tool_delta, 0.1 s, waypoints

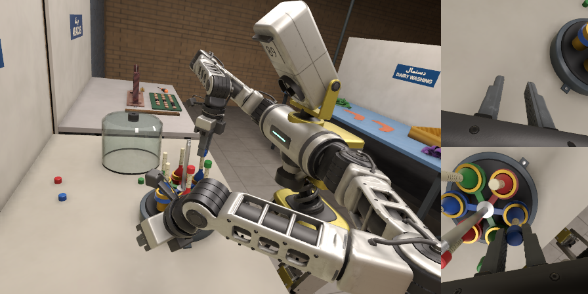R 2 353 788, -8 100 3, 37 0 93, 22. L -78 400 439, -46 77 44, 69 0 72, 30. Base. Camera 571, 6 39 92, 99 -16 0

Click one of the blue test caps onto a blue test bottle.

R501500492500499501479 L500500500500500500500 B500500500
